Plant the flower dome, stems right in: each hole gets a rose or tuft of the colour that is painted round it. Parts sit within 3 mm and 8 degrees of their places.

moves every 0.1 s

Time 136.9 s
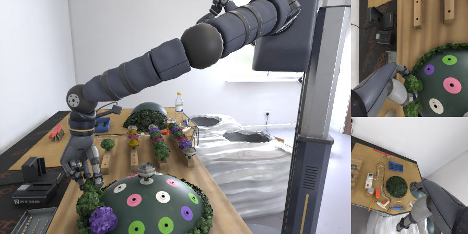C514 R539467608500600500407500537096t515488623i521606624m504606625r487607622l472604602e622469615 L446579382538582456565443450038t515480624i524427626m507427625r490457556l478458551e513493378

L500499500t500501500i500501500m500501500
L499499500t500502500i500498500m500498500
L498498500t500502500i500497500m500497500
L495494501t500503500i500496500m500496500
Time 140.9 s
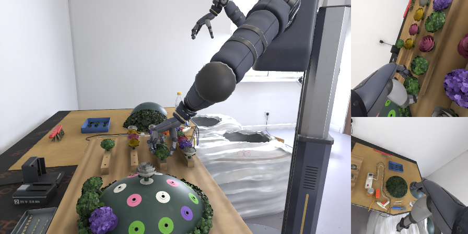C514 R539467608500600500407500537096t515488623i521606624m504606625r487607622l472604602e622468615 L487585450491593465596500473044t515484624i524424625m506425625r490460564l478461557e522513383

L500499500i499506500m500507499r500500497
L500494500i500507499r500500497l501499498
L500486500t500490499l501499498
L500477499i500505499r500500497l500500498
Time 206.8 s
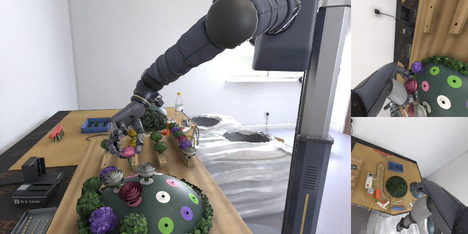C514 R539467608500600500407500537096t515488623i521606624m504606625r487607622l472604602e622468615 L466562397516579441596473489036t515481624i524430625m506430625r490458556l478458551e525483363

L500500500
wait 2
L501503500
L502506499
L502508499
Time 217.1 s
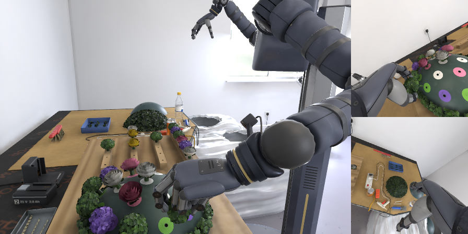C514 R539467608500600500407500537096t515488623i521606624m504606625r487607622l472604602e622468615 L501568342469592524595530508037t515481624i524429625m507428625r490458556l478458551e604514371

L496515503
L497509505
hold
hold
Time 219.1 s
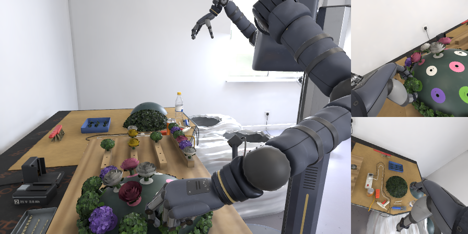C514 R539467608500600500407500537096t515488623i521606624m504606625r487607622l472604602e622468615 L497579348469592524595530508038t515481624i524428625m506428625r490458556l478458551e599521375

Lt500501500i500499500m500499500r500501500
L501498498t500502500i500498500m500498500r500501500
L502494495t500503500i500497500m500497500
L503489492t500504500i500496500m500496500
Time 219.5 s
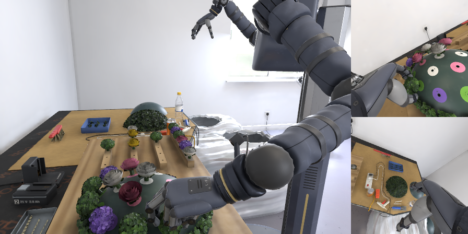C514 R539467608500600500407500537096t515488623i521606624m504606625r487607622l472604602e622468615 L498577347469592525595530508044t515484624i524425625m507425625r490458556l478458551e600520374

L505482490t500511500i500488500m500488500r500500503l500501501
L505475490t500511500i500487500m500488500r500501504l501502505e508484490
L499473502499501500500t500507500m500491500r500501507l500501504
L491474516498501499500
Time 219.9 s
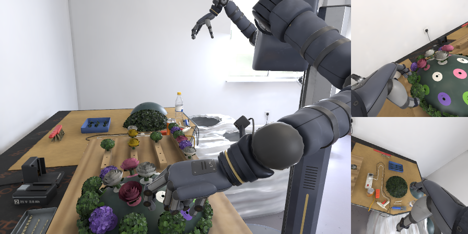C514 R539467608500600500407500537096t515488623i521606624m504606625r487607622l472604602e622468615 L498567345470592524595529507067t515495624i524412625m507413625r490460562l478460555e603514371

L483478530497501498500r500500504l500500502e504493496
L478481541495501498500e499503502
L475485546494501498500r500500502e494508503
L474488547493501497500l500500502e487509500
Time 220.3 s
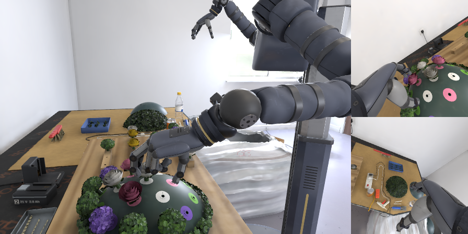C514 R539467608500600500407500537096t515488623i521606624m504606625r487607622l472604602e622468615 L489559363473595516596526503068t515495624i524412625m507412625r490460565l478460557e603514370

L474491547493501497500e481513501
L474493546493501497500e476518505
L474494546493501497500l501501501e471521509
L474495547493502497500e467522511
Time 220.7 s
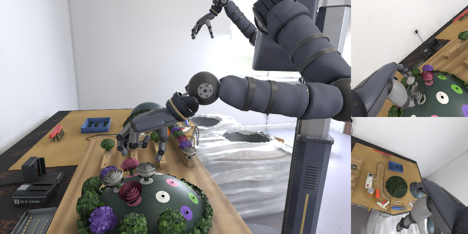C514 R539467608500600500407500537096t515488623i521606624m504606625r487607622l472604602e622468615 L477556384478597507598522499068t515495624i524412625m507412625r490460566l479461559e592521372

L474497547493502497500
L474498547493501497500
L474498547493501497500
L475499547493501497500
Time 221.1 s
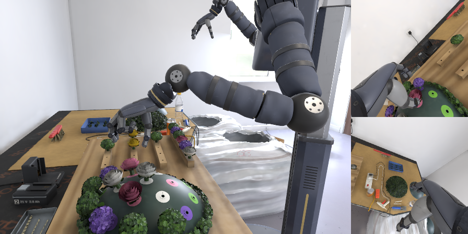C514 R539467608500600500407500537096t515488623i521606624m504606625r487607622l472604602e622468615 L466555404483598496598517495068t515495624i524412625m507412625r490460566l479461559e575530378

L475500547493502497500
L475501548493502497500
L474502548493502498500
L474504548493501498500
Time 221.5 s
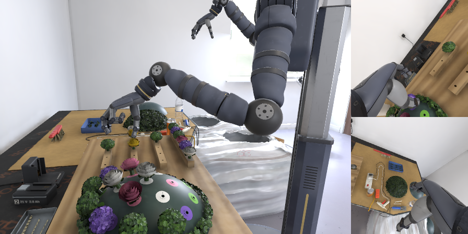C514 R539467608500600500407500537096t515488623i521606624m504606625r487607622l472604602e622468615 L455556425487598486599512491068t515495624i524412625m507412625r490460566l479461559e554535389

L475505547493501497500
L475506547493502497500
L475508547493502497500
L475510547493502497500
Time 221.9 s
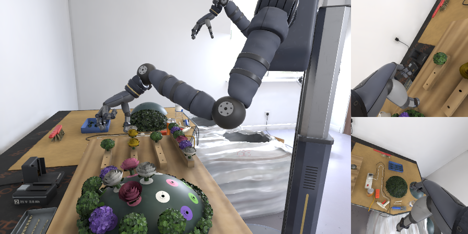C514 R539467608500600500407500537096t515488623i521606624m504606625r487607622l472604602e622468615 L444559445491596475599506488068t515495624i524412625m507412625r490460566l479461559e537536407

L476512547494502498500
L476515546494501498500
L477519543495501498500
L479523540496501498500e478486536
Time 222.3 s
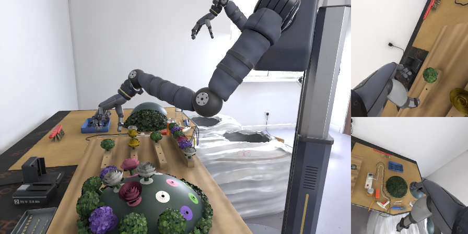C514 R539467608500600500407500537096t515488623i521606624m504606625r487607622l472604602e622468615 L434567465495594466599501486068t515495624i524412625m507412625r490460566l479461559e525533426

L485526530497501499500e484488526
L490525519
L495521509
L498514503
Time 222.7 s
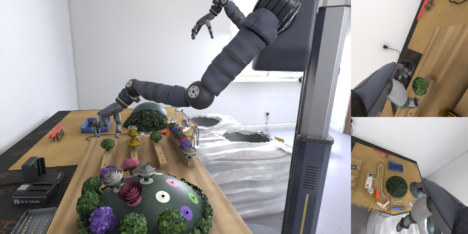C514 R539467608500600500407500537096t515488623i521606624m504606625r487607622l472604602e622468615 L429576472495593464599500485068t515495624i524412625m507412625r490460566l479461559e520529436

L500507500
hold
hold
hold
L500506499t500496500i500504500m500504500
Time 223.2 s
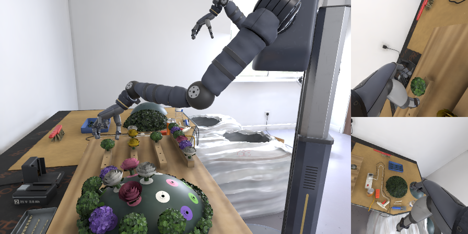C514 R539467608500600500407500537096t515488623i521606624m504606625r487607622l472604602e622468615 L429577472495593465599500485068t515495624i524412625m507412625r490460566l479461559e520529436

L500512499t500495500i500505500m500505500
L500514500t500495500i500505500m500505500
L500513500t500496500i500505500m500505500
L500510500t500496500i500505500m500505500
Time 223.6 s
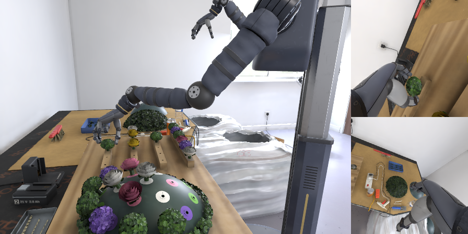C514 R539467608500600500407500537096t515488623i521606624m504606625r487607622l472604602e622468615 L429583472495593465599500485057t515490624i524418625m507418625r490460566l479461559e520529437

L501507500t500496500i500505500m500505500
Lt500496500i500505500m500505500
L500501500t500496500i500505500m500505500
Lt500501500i500505500m500502500
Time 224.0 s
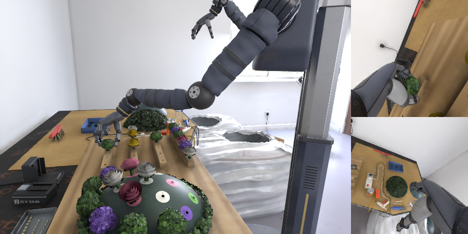C514 R539467608500600500407500537096t515488623i521606624m504606625r487607622l472604602e622468615 L430585472495593465599500485047t515486624i524424625m507424626r490460566l479461559e520529438

Lt500499500i500501500
Lt500494499i500501499m500502499
Lt501488499i499503500m500504499r500500497l500500498
Lt501487498i499505499m500505498l501500497
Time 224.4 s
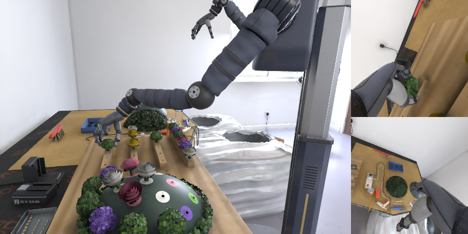C514 R539467608500600500407500537096t515488623i521606624m504606625r487607622l472604602e622468615 L429585472495593465599500485045t515485624i524425625m507424625r490460565l479461559e520529438

L500499500t501489499m500506499r500500497
L500493500t500489499i500507499m500508499r500500497l501499497
L501486499
L502482496r500500497l500500498
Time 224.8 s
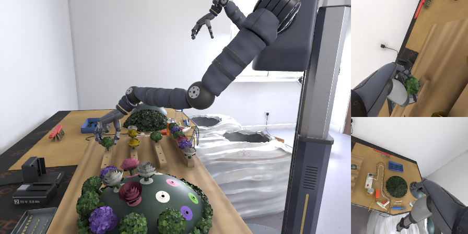C514 R539467608500600500407500537096t515488623i521606624m504606625r487607622l472604602e622468615 L430582472495593465599500485042t515483624i524427625m507426625r491460561l479460555e520529437

L505480492498500499500m499505498r500500497l500500498
L512482480495501497500
L519486469491502495500t501489498r499499498l500499498
L523491462487503492500t501488498i499506499m500506499r499499498
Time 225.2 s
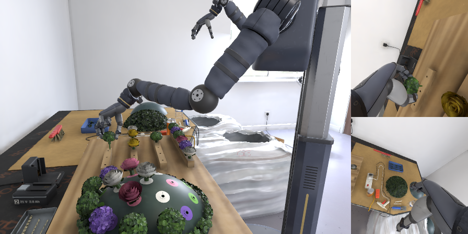C514 R539467608500600500407500537096t515488623i521606624m504606625r487607622l472604602e622468615 L435574464498591458599495484040t515482624i524427625m506427625r490460558l479460553e523531430

L525493459485503491500
L526495458484503490500r500499499l500499499
L526497458484503490500
L526498458484503490500
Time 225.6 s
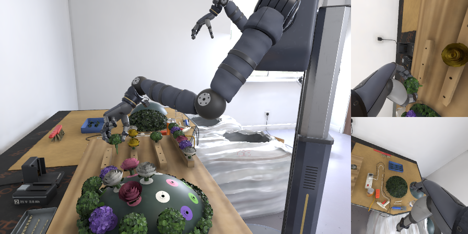C514 R539467608500600500407500537096t515488623i521606624m504606625r487607622l472604602e622468615 L446571445507578438596478482038t515481624i523428625m506428625r490459557l478459551e526533418

L526499458484503490500t500489498r500499499e506498471
L525501458484503491500
L524502459485503491500
L521504465489502493500
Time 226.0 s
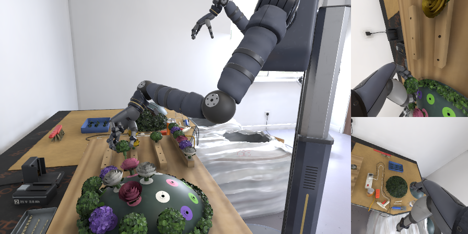C514 R539467608500600500407500537096t515488623i521606624m504606625r487607622l472604602e622468615 L458571426513560421591461485038t515481624i523428625m506428625r490458556l478459551e530532405

L517505472493501496500
L511506481
L506506490499500499500
L503504496
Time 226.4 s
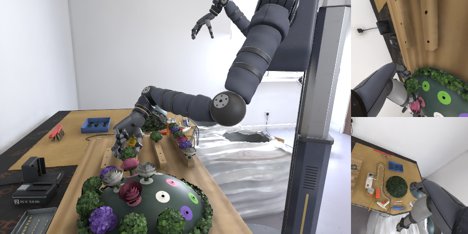C514 R539467608500600500407500537096t515488623i521606624m504606625r487607622l472604602e622468615 L463573417514555417589457486037t515481624i523428625m506428625r490458556l478459551e534532398

hold
hold
hold
L500502498
L501505497
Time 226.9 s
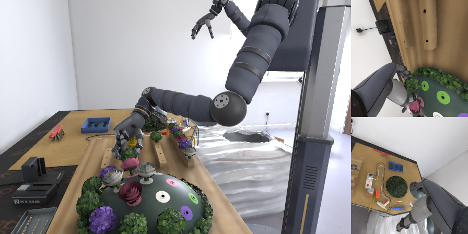C514 R539467608500600500407500537096t515488623i521606624m504606625r487607622l472604602e622468615 L463574416514554417589456486037t515481624i523428625m506428625r490458556l478459551e535532398

L502506496
L502506495
L503507494
L503508494
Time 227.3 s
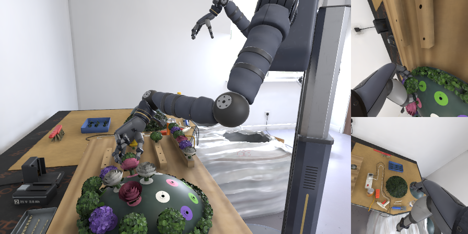C514 R539467608500600500407500537096t515488623i521606624m504606625r487607622l472604602e622468615 L464577414514555417589456487037t515481624i523428625m506428625r490458556l478459551e536532396

L503508494
L503507494
L502505495
L501504497
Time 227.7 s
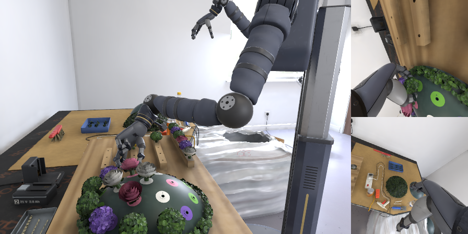C514 R539467608500600500407500537096t515488623i521606624m504606625r487607622l472604602e622468615 L465579412514554417589456486037t515481624i523428625m506428625r490458556l478459551e538532395

L501502499
hold
hold
hold
hold
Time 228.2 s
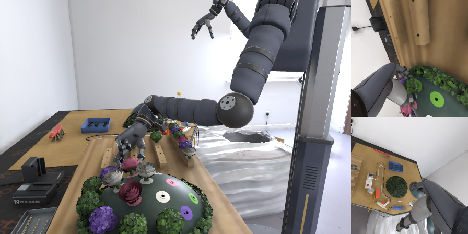C514 R539467608500600500407500537096t515488623i521606624m504606625r487607622l472604602e622468615 L466580412514554417589456486037t515481624i523428625m506428625r490458556l478459551e538532395

Lt501493499i500504499m500504499r500499500
L500499500t500498500i500501500m500501500r500499500
Lt500501500i500499500m500499500r500501500
L499498501t500502500i500498500m500498500r500501500
L497494504t500503500i500497500m500497500
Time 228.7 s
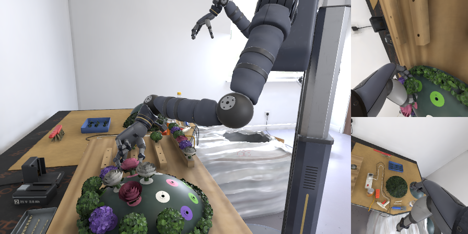C514 R539467608500600500407500537096t515488623i521606624m504606625r487607622l472604602e622468615 L465580412514554417589456487041t514483624i524427625m506427625r490458556l478459551e538532395

L496490509t500504500i500496500m500496500
L494486517t500511500i500488500m500488500r500500503l500500503
L493485525501501501500i500487500m500487500r500501504l500501503
L492488536503502501500r500501507l501502506
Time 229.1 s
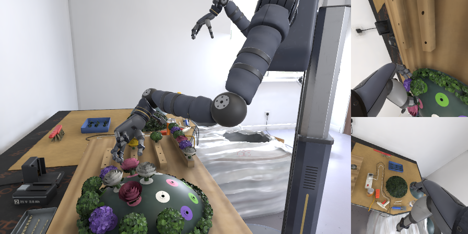C514 R539467608500600500407500537096t515488623i521606624m504606625r487607622l472604602e622468615 L463574419513555418589457486061t514492624i524416625m507415625r490459559l478459553e534533400

L492491545506504501500
L492492549508506501500r500501504l500500503
L493494549510507502500r500500502l500500502
L493495549510507502500r500500502
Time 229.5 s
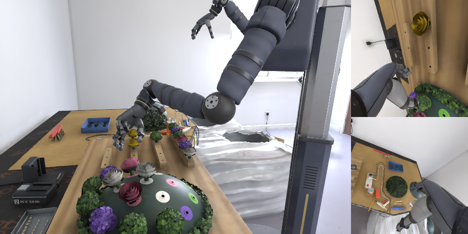C514 R539467608500600500407500537096t515488623i521606624m504606625r487607622l472604602e622468615 L459571440506564424588461474068t514495624i524412625m507412625r490460565l479460558e530534411

L493496549510508502500
L493496549511508502500l500500501
L493496549511508503500e494499521
L493497549511507503500e494498521
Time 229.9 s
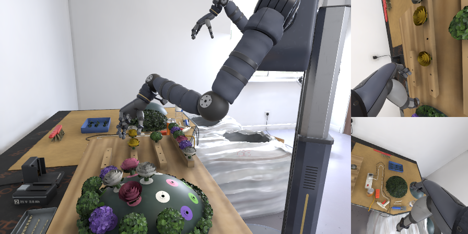C514 R539467608500600500407500537096t515488623i521606624m504606625r487607622l472604602e622468615 L456570462495576435585469458068t514495624i524412625m507412625r490460566l479461559e528534422

L493498549511507502500
L493498549511508502500
L493498549511508502500e492494519
L493499549511508502500e488491516
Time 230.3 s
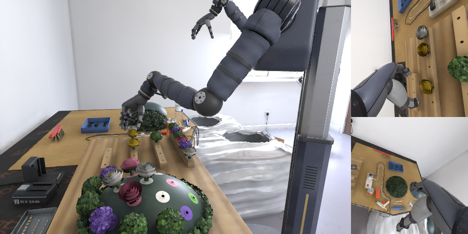C514 R539467608500600500407500537096t515488623i521606624m504606625r487607622l472604602e622468615 L452569485486585449581480444068t514495624i524412625m507412625r490460566l479461560e525533432

L493501548511507503500e491492519
L493503548511507503500
L493503548511508502500
L493505548510507502500
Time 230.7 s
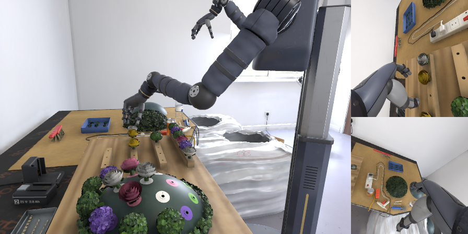C514 R539467608500600500407500537096t515488623i521606624m504606625r487607622l472604602e623468615 L449570507478591465574492433068t514495624i524412625m507412625r490460566l479461560e522529441

L493508546508506502500
L494510538506504502500
L496512528503502501500
L498512517
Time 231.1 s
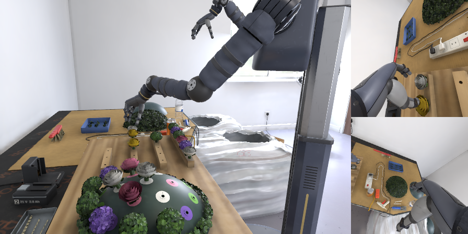C514 R539467608500600500407500537096t515488623i521606624m504606625r487607622l472604602e623468615 L446575524475593474570499429068t514495624i524412625m507412625r490460566l479461560e521525454

L499509507501501500500e496495505
L499505501e496498498
hold
hold
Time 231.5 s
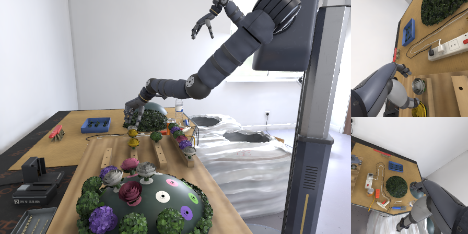C514 R539467608500600500407500537096t515488623i521606624m504606625r487607622l472604602e622468615 L445577526474593475569500428068t514495624i524412625m507412625r490460566l479461560e520524455

L501500500
hold
hold
L500507500t501494500i500506500m500505500e497498499
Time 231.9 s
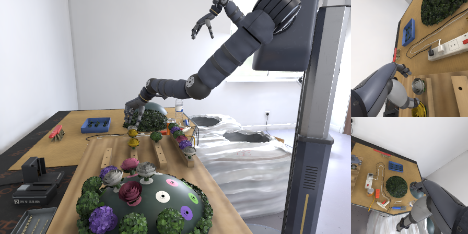C514 R539467608500600500407500537096t515488623i521606624m504606625r487607622l472604602e622468615 L446577526474593475569500428068t514495624i524412625m507412625r490460566l479461560e520524455

L500513500e496497499
L500514499t500494500i500506500m500505500e498498501
L500513500t500495500i500505500m500505500e500499502
L500510500t500495500i500505500m500505500e499498502
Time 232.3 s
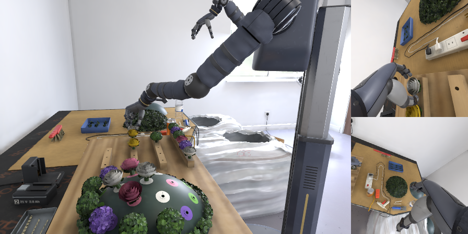C514 R539467608500600500407500537096t515488623i521606624m504606625r487607622l472604602e622468615 L446583526475593475569500428054t515488624i524419625m506418625r490460566l479461560e519523455

L500506500i500505500m500505500e498498501
Lt500496500i500505500m500505500e499498500
Lt500501500i500505500m500505500
L500501499t500499500i500500501m500501500
